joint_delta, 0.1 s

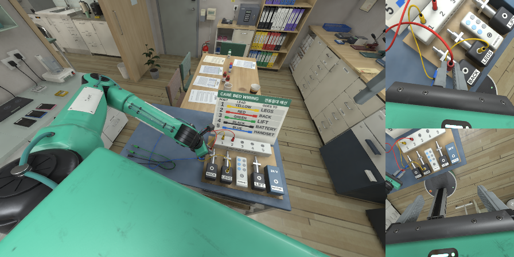R joints 145 51 -113 113 -51 98 -122, 437 -246 588, 0 0 -100, 0 -100 0, 110. L joints 78 46 -111 131 35 -51 54, 444 85 163, 35 -41 -84, -76 -64 0, 13. Torso joints 830. Base. Head 24 52. Camera 124 30 744, 56 25 -79, 41 -91 0

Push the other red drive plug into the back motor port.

L387512535543281492589488 E499500
